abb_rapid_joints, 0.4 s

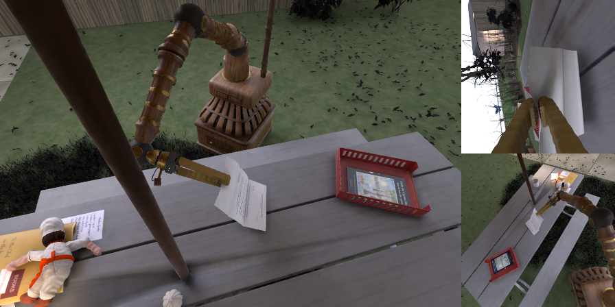R joints -10 55 68 71 88 -35, 988 484 178, -32 90 -30, 10 -28 -96, 1. Camera 1411 753 932, -56 -32 -77, -50 86 1
MoveAbsJ [-10.4,55.2,68.3,70.7,87.8,-34.7], vmax, fine, tool0;
g_MoveTo 1.1;

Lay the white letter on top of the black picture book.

MoveAbsJ [-13.7,48.7,72.5,71.2,84.2,-31.1], vmax, fine, tool0;
g_MoveTo 0.5;
